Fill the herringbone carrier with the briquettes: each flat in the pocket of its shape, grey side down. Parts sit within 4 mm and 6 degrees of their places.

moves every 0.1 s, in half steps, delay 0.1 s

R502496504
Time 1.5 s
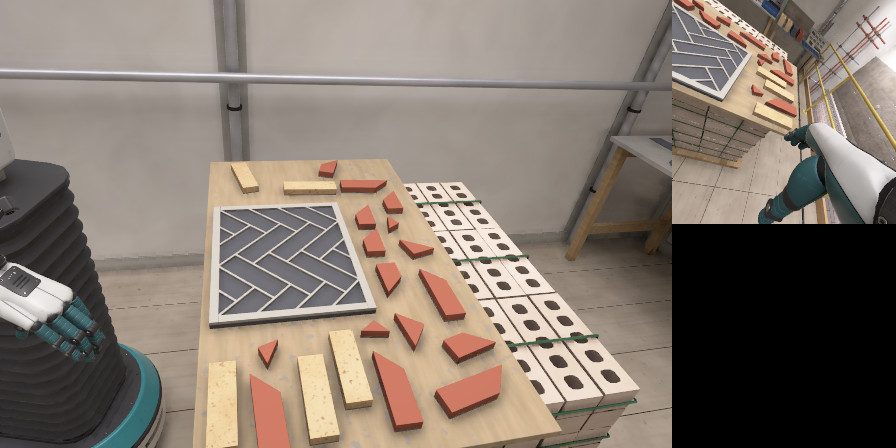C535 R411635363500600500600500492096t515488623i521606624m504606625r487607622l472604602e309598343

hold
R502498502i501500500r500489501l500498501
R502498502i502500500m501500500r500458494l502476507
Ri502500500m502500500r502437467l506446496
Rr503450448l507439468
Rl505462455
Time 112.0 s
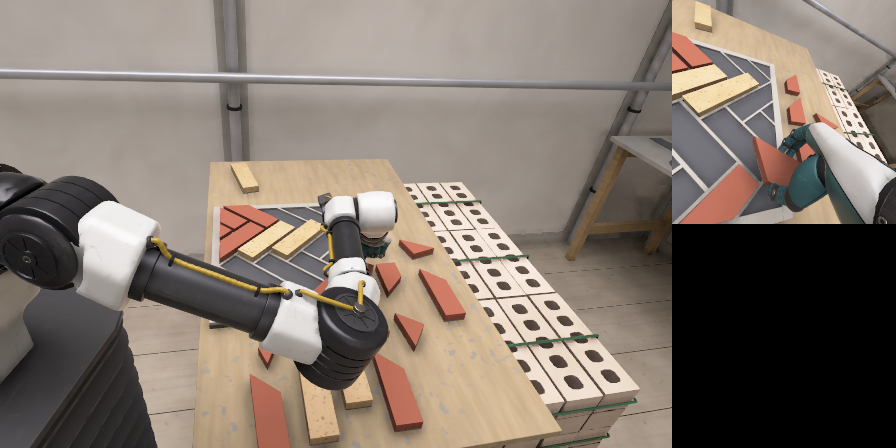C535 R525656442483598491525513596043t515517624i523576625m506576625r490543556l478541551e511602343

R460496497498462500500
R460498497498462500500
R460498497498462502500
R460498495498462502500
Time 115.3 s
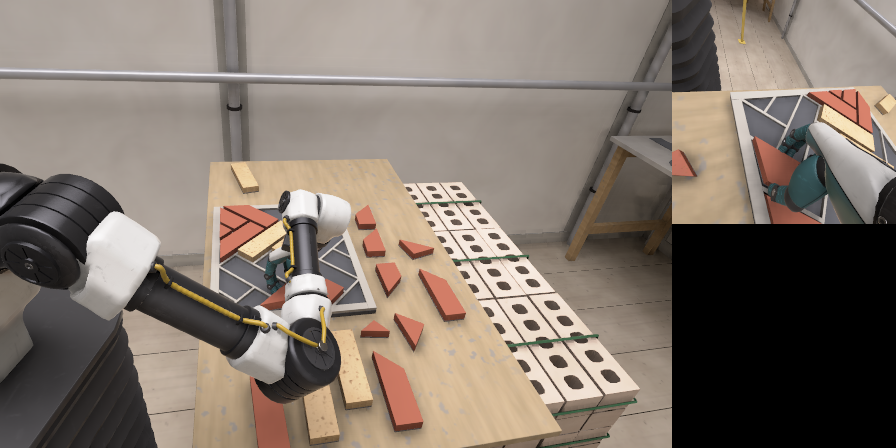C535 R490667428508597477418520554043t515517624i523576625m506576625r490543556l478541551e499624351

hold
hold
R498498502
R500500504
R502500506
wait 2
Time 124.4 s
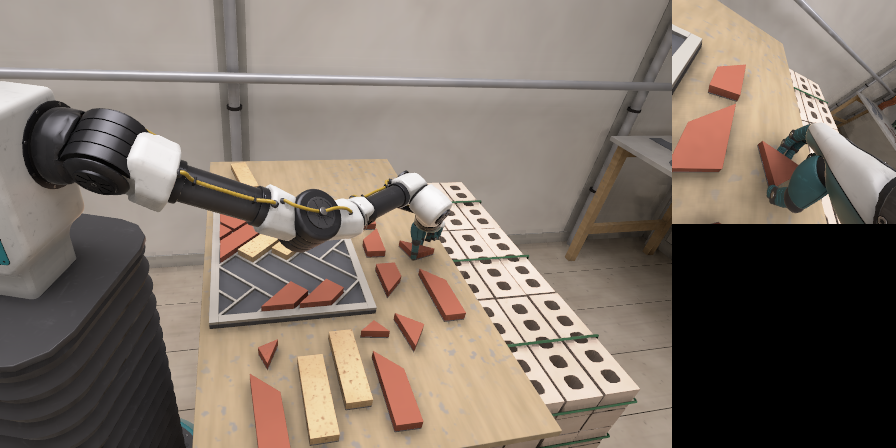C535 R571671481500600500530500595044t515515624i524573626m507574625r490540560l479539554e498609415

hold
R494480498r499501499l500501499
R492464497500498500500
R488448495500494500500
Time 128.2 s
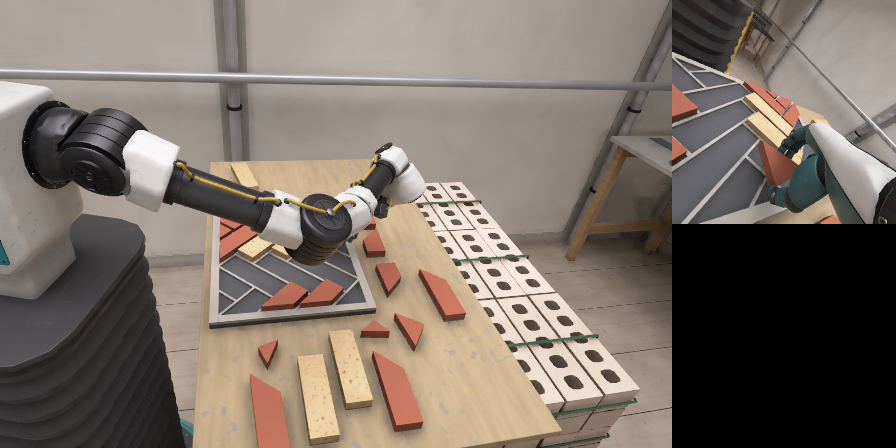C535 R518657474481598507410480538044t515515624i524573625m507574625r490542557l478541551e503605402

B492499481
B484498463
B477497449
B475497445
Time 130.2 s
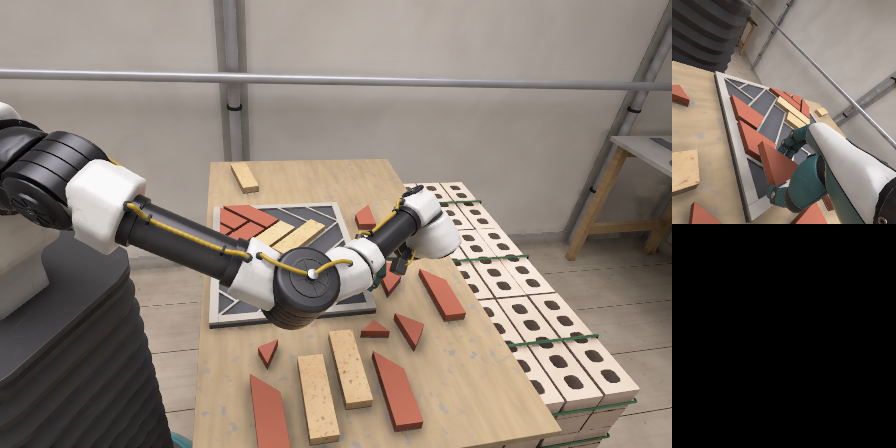C535 R529657432484598511419480556044t515515624i524573625m507574625r490542557l478541551e499607368

R507532509502500502500
R506528504
R506520502
R506512502
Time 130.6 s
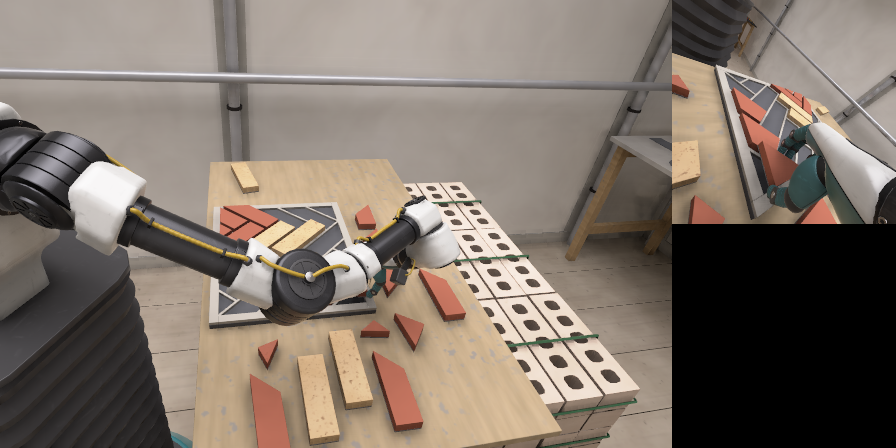C535 R529663433482598511419479555044t515515624i524573625m507574625r490542557l478541551e498610371

R504506502
hold
hold
hold
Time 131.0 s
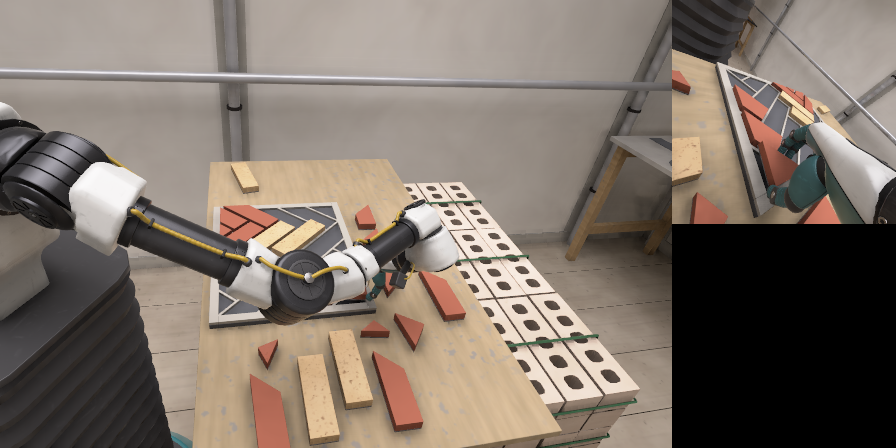C535 R529664433482598511419479555044t515515624i524573625m507574625r490542557l478541551e498611372

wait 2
R508502503
R512504503
R510504505
hold
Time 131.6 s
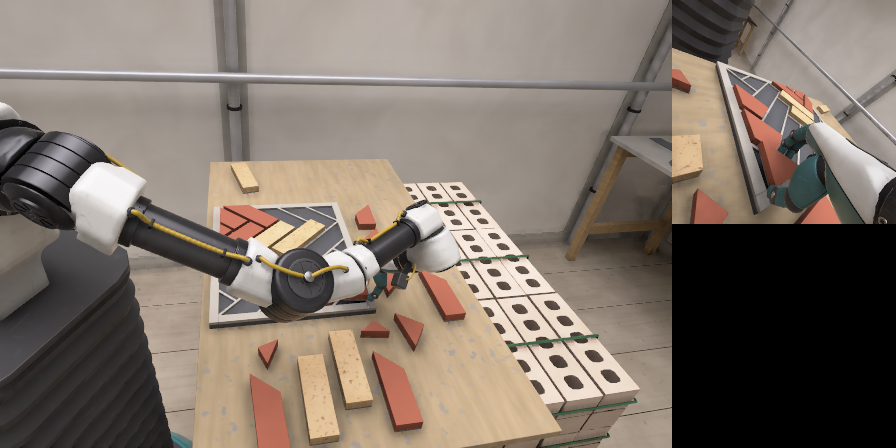C535 R531665433482598512419479555044t515515624i524573625m507574625r490542557l478541551e498611374

R504502502
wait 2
R502500500
R498498500
R498500498500498500500
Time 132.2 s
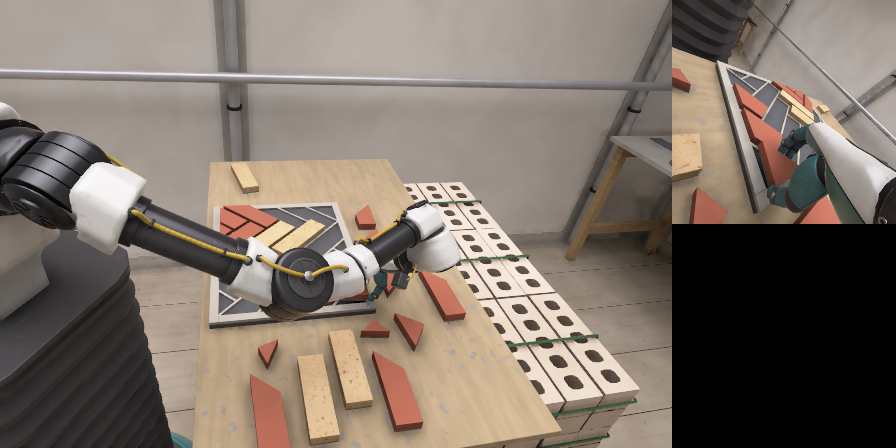C535 R530665433482598511419479555044t515515624i524573625m507574625r490542557l478541551e498611373

R502504500
R504508502
R506512502
R506510500
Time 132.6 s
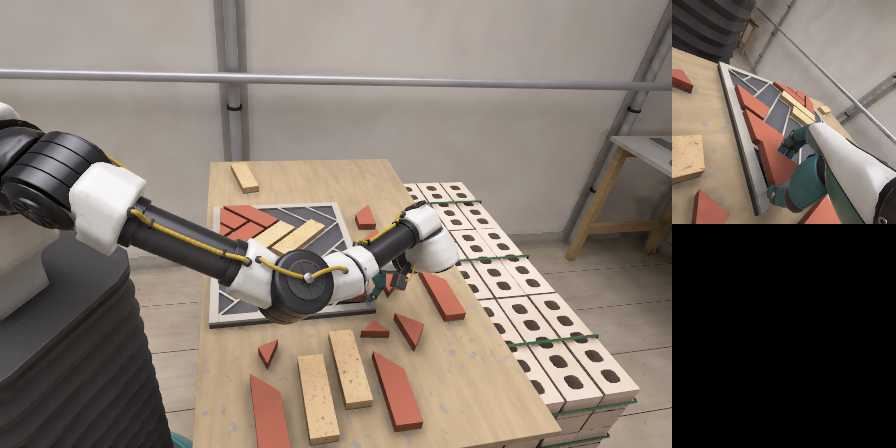C535 R530665432482598511419479555044t515515624i524573625m507574625r490542557l478541551e498611373

R506508500
hold
hold
Ri501497500m499496499r500501500
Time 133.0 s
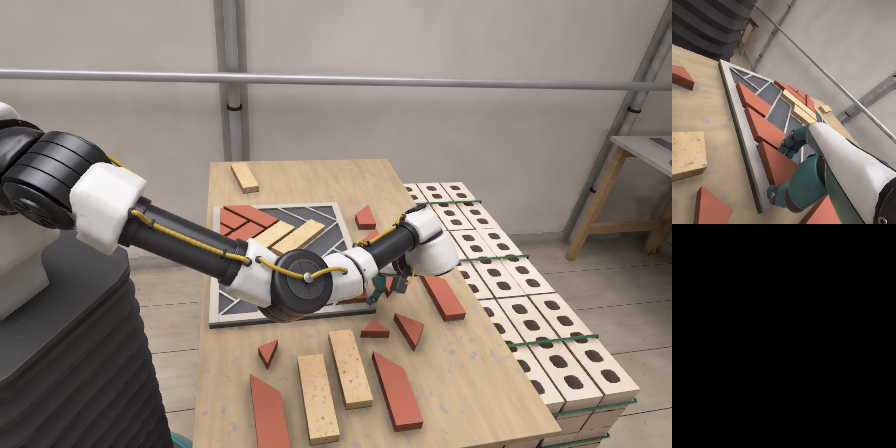C535 R530667432482598511419479555044t515515624i524573625m507574625r490542557l478541551e497612374

Rt501504500i500498500m499498500
R504498500t500499500i499500500m501500500r500499500
R506486500t500497500i499502500m501502500r500499500
R508472503500502500500t500496500i500504500m500504500
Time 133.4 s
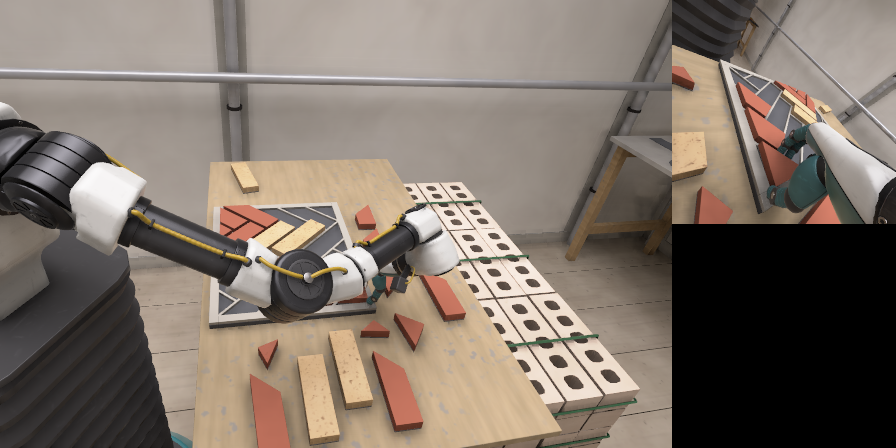C535 R530666432482598511419479555046t515513624i523574626m507575626r490542557l478541551e497612373

R520462505498510500500t500490500i500514500m500514500r500500502l500499501
R534460507496520498500t500490500i500516500m500516500r500498503l501497503
R545470509496528496500r500499506l501498505
R551482510496534496500m500504499r500499504
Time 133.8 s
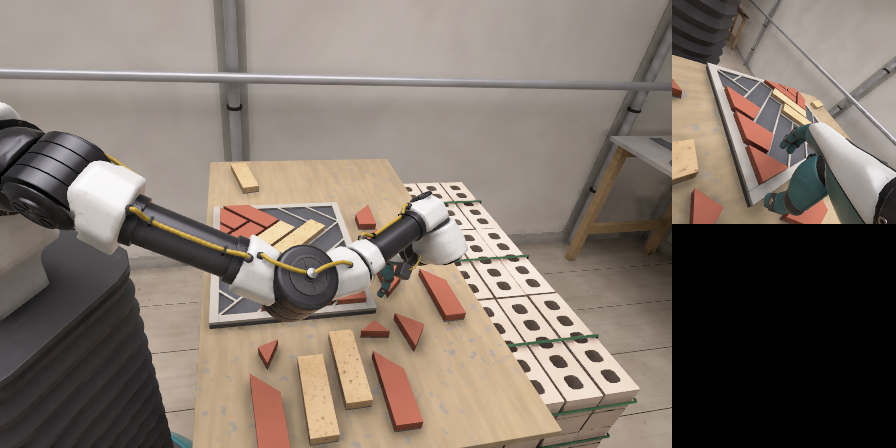C535 R536658433486598511426482565072t515503624i523591626m507591626r490540560l479539554e500607370

R551494510496538496500i500501500l500500503
R550498508496540496500r500500502
R546502507496540498500r500500502l500500502
R541502509498540498500r500500502
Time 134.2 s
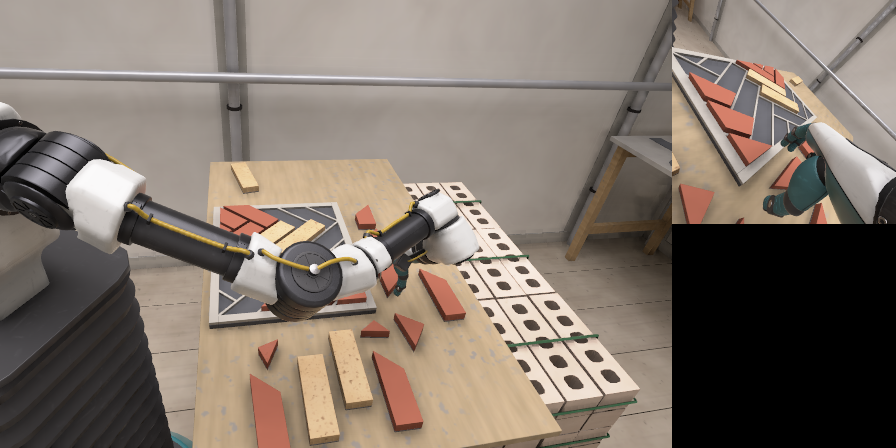C535 R545657435491599512447485584074t515502624i523592626m507591625r490540564l478539558e501604368

R541502509496540498500r500500502l500500502
R539500509496538498500
R537502509496540498500
R536502507496540498500
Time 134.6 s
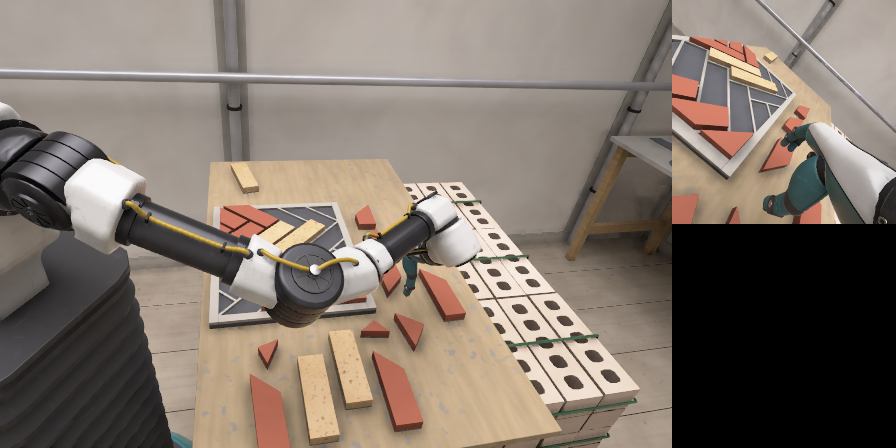C535 R553657436496599511474489596074t515502624i523592626m507591625r490540566l478539559e501602364

R534502507498540498500
R534502507498540498500
R531502508496540500500
R531502508496540500500
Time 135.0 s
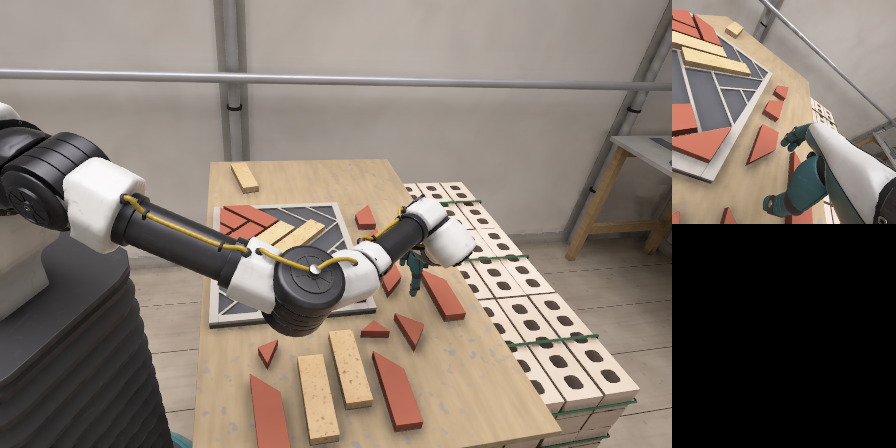C535 R559657437500600509502491600074t515502624i523592626m507591625r490540566l478539559e501600359

R531502508498540500500
R531502508498538500500
R529502508496538500500
R529502508496540502500
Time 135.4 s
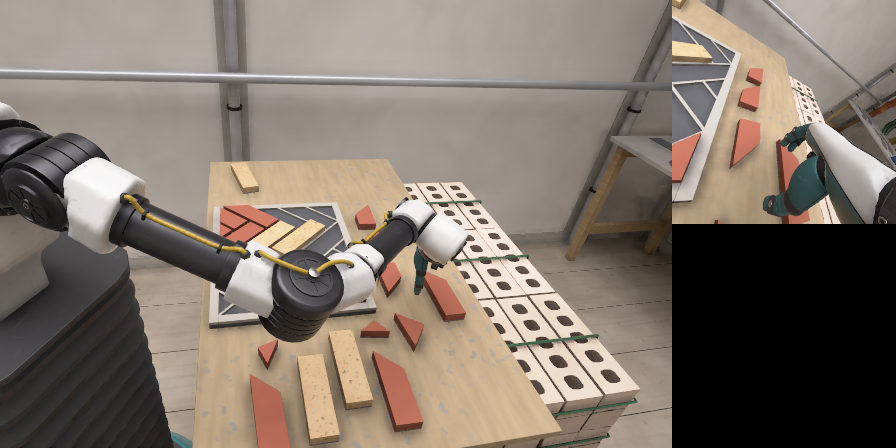C535 R565657438502600506530493595074t515502624i523592626m507591625r490540566l478539559e500602358

R529504508498542502500
R527506508498540500500
R526508506498540500500
R528508506498540502500
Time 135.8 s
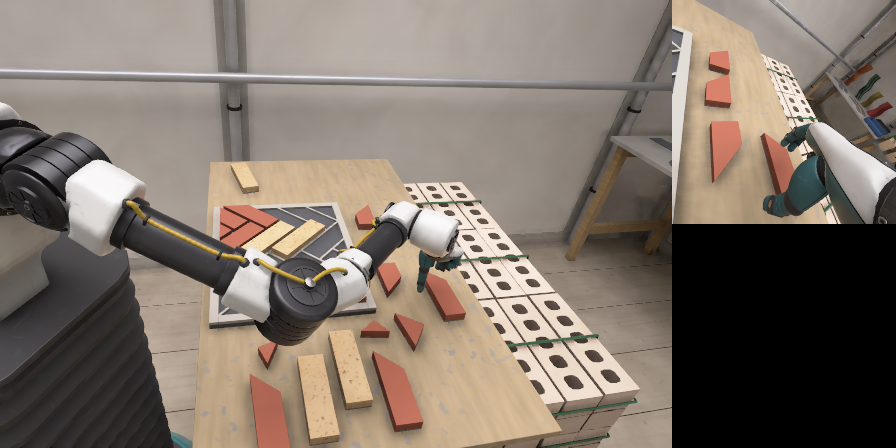C535 R570657439502600504557495582074t515502624i523592626m507591625r490540566l478539559e498608362

R528510506498540502500
R526510506498540502500
R526510506496540502500
R526510506496540502500
